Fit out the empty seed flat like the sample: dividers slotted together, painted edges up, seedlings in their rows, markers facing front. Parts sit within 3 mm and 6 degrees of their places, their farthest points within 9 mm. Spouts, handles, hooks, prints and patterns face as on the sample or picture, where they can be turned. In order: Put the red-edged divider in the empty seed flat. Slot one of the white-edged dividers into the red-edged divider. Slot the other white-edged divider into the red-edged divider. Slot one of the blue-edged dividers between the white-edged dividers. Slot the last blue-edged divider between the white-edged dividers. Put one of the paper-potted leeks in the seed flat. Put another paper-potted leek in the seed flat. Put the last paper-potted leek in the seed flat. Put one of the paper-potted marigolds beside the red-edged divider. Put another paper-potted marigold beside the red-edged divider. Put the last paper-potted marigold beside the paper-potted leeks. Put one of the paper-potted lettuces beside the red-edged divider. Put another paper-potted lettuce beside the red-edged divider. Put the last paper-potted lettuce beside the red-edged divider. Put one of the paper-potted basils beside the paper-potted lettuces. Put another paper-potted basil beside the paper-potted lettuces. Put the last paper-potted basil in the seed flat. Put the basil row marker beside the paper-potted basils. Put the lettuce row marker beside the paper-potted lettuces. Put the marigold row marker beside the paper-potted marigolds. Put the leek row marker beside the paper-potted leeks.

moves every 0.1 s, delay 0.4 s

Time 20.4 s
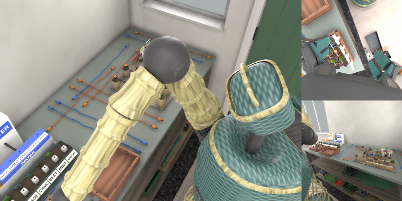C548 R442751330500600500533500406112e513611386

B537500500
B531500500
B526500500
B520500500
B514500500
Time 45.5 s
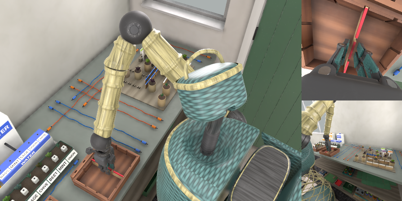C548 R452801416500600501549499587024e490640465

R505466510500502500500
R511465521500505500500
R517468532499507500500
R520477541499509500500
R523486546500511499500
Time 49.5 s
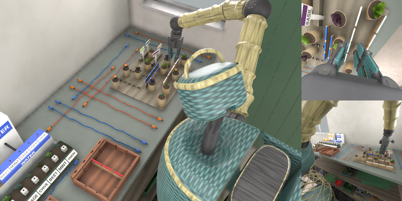C548 R538777595496600493591501458024e616660528

hold
hold
hold
R500500500
hold
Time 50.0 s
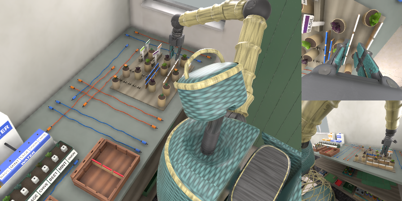C548 R539776597496600494591501458024e616660528

hold
hold
hold
R499499499
R499499498
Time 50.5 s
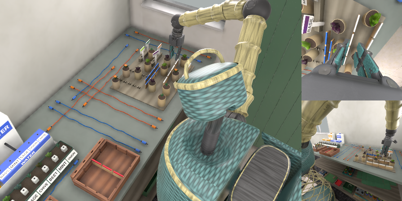C548 R539777597496600494591501458024e616660528

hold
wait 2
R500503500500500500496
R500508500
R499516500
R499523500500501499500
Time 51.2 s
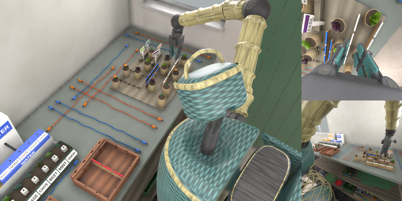C548 R538776597496600494591501458024e616660528

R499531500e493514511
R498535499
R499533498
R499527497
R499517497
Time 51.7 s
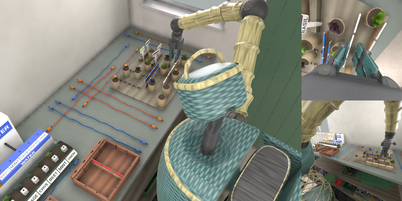C548 R538785597497600493590499457020e613665532

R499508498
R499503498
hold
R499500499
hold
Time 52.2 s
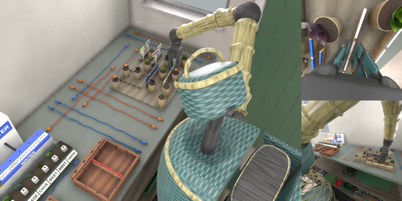C548 R538800597497600493590499457020e610670535

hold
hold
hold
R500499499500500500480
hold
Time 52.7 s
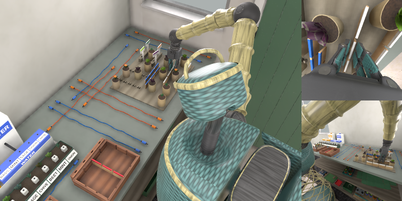C548 R538801597497600494590500457020e610670536

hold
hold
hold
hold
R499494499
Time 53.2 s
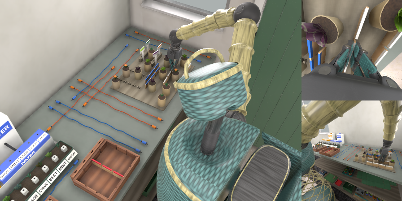C548 R538801597497600493590500457004e610671536

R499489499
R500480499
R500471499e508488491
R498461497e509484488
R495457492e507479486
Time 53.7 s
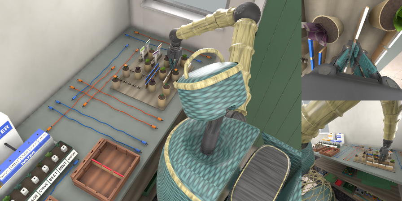C548 R538799597497600493590500457004e610669535

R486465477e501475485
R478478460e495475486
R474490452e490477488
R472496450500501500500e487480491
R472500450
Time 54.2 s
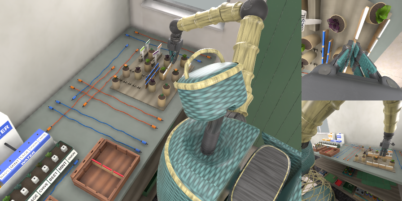C548 R535780592497600494590500457004e614659528

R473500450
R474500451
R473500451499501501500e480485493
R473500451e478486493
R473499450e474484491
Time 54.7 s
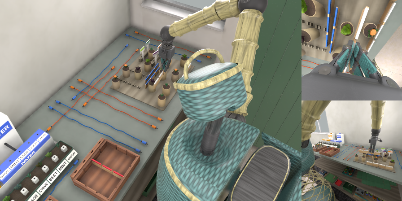C548 R521778565498600495590500456004e605646522

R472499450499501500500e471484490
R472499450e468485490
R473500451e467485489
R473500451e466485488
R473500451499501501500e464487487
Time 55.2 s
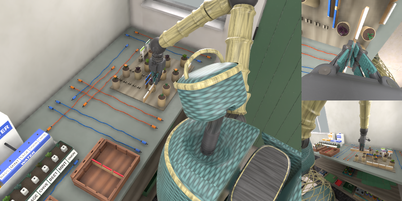C548 R507778538497600494589500455004e590636516

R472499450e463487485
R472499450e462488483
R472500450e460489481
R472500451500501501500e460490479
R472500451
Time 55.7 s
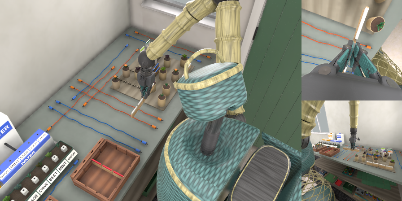C548 R493778511497600494589500454004e570627508

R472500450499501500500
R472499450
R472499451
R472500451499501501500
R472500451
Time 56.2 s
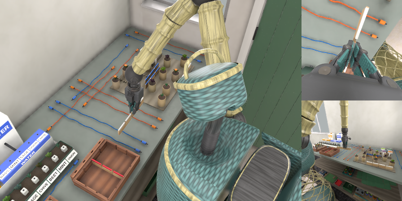C548 R478778483497600495588500452004e547621494

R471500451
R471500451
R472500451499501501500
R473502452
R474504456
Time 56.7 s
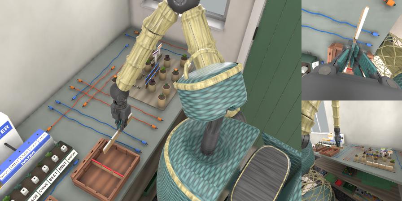C548 R464778456497600495587500452004e527619476

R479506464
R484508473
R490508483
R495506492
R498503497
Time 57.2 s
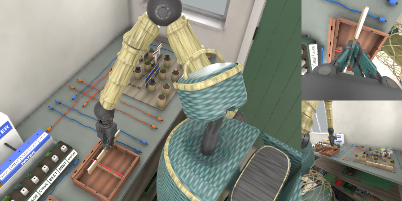C548 R451780432497600494587500451004e511620459

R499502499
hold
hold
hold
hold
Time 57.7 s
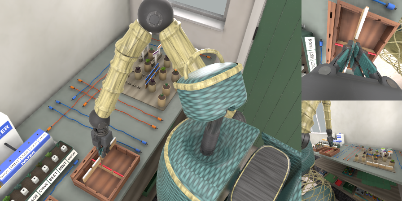C548 R449783427496600494587500451004e506622456

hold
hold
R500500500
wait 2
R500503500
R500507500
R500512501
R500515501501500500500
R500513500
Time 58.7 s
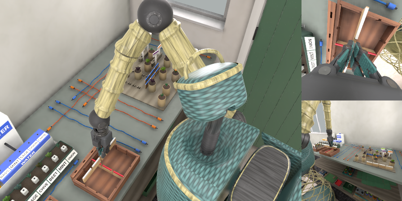C548 R448783427496600494587500451004e506622456

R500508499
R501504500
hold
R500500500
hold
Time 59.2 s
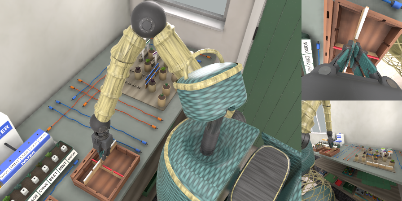C548 R448790427496600495587500451004e500626453

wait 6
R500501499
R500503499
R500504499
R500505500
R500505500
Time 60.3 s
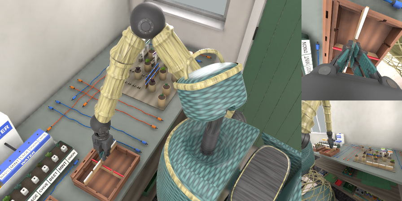C548 R448790427496600494587500451004e500626452

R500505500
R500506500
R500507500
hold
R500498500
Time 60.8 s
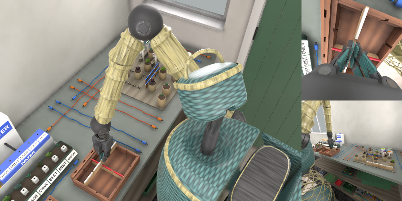C548 R448793427496600494587500451004e498627452

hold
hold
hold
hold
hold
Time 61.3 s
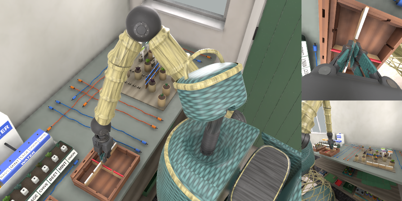C548 R448794427496600494587500451004e497628451

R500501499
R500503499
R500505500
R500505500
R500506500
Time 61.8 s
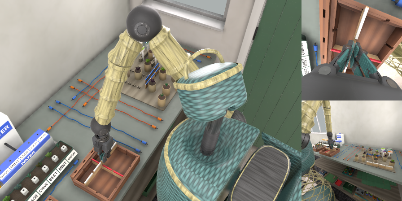C548 R448794427496600494587500451004e497628451

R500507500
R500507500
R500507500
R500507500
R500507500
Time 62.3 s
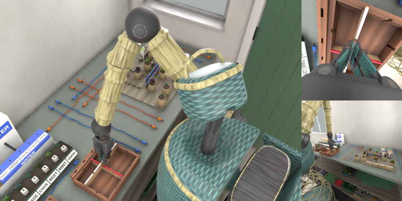C548 R448796427496600494587500451004e495629451

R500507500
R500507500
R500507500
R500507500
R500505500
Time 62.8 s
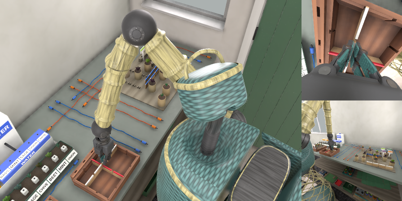C548 R448799427496600494587500451004e493631450

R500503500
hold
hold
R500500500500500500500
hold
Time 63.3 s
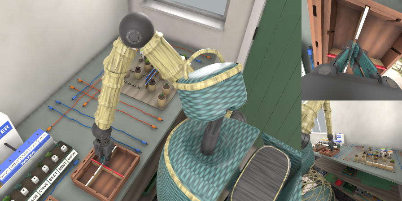C548 R448801427496600494587501451004e491633449

hold
hold
R500500500500500500518
hold
hold
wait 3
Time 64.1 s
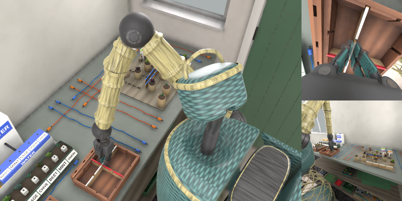C548 R448801427496600494587501451024e491633449

R500499500
R500496500
R501492500
R501486500
R501480502
R503472505
R508467511
R515466521
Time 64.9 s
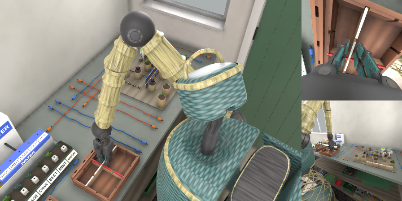C548 R448799427496600494587501451024e494630450

R522469531
R528476539500500499500
R531485543
R532493545501500499500
R533497545
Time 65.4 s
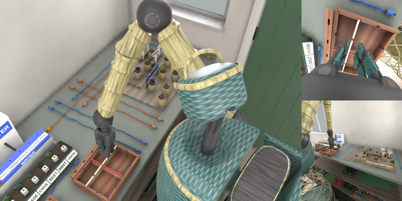C548 R453782434496600494587501451024e513620461

R533499545501499499500
R533500545
R533501546502499499500
R533501545
R532500544
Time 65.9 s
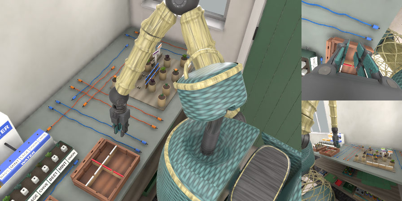C548 R470776458497600494587500451024e535616479

R532500545
R533500547502499499500
R532500546
R532500545
R532500546
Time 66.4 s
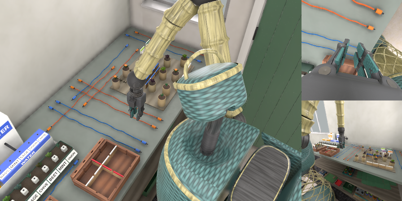C548 R488776484497600495588500452024e557618493

R533500547502499498500e540510514
R533500547e539511512
R532500546
R533499547
R533499546502500499500
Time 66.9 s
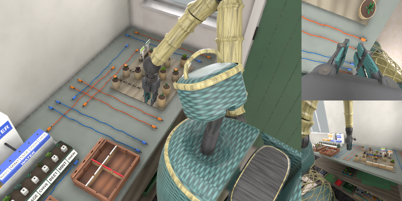C548 R506777509497600496588500453024e581624503

R533500547
R532499547502499499500
R533499547e529515506
R533500547e515507502
R533500546501500498500e494495497
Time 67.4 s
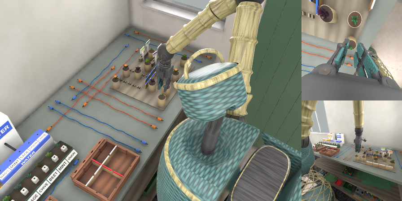C548 R523776535498600498589500454024e602631509

R532499546502499498500e483490496
R532498545e480491498
R531497543e485497501
R529499541e489501504
R524500534e496504506
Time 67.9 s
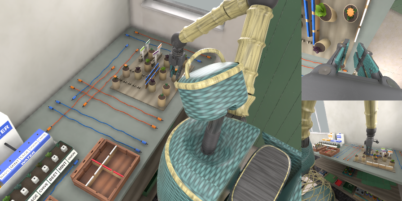C548 R541777561499600498589500455024e608634510

R517499525e495503505
R511499514e491500502
R505498507e492498501
R501498503501500499500e495499500
R501499501
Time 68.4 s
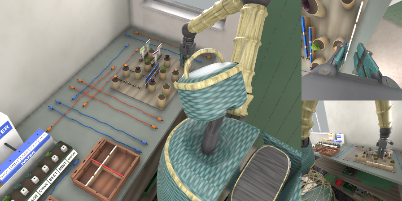C548 R556777582499600499590500456024e604635512

hold
hold
hold
hold
hold
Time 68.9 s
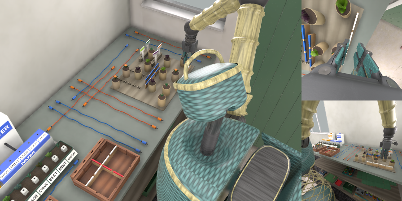C548 R558776586500600500590500456024e602635512

R499503501
R499508502
R498516503
R497524504
R497532504500499500500
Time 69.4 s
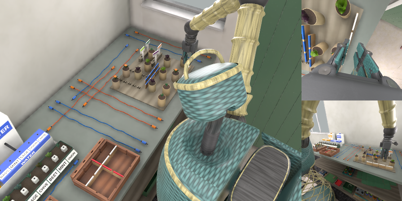C548 R558777586500600500590500456024e602635513

R498536502
R500533500
R500526500501500501500
R500517499
R500509499
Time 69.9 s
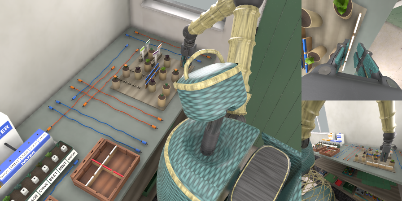C548 R557789588501600499590499456024e598643521

R499504499
hold
hold
hold
hold
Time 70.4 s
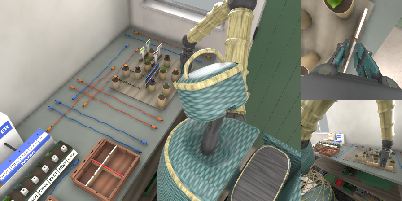C548 R557801588500600500590500456024e597648525

hold
R500500499500500500476
hold
hold
R500499500
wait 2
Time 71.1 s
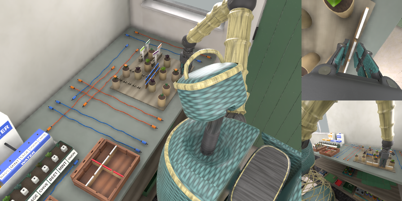C548 R557801588500600500590500456010e597649525

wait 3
R499499499
hold
R500499499
hold
R500499499
hold
Re509503501
Re519507502
Re524510502
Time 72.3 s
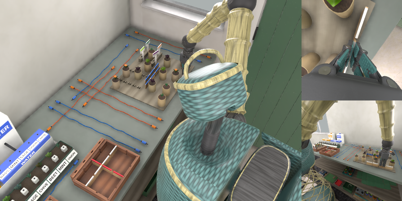C548 R557801588500600500590500456004e597648525

Re524511501
Re525512501
R499497499e521510500
R499493500e512503498
R499488499e506496495
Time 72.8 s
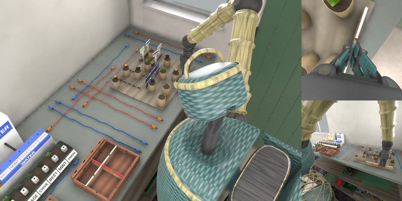C548 R557801588500600500590500456004e606652526

R499478499
R499468498e511487487
R498458497e516485483
R495456491e512481480
R488458480e503475478
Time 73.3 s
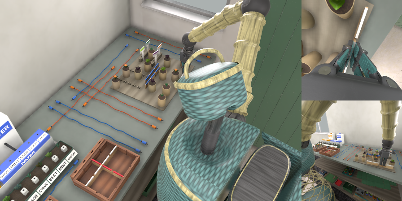C548 R557796588500600500590500456004e613652524

R482466469e495472478
R476479460e489474481
R472491454e485478485
R472497452499501500500e482480487
R472499453e480482488
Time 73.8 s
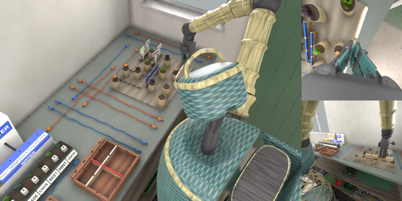C548 R553774580500600501590500456004e617640513

R472500453e478483488
R471500451e476483488
R471500451500501500500e474483488
R471500452e473484488
R471499452e472485487
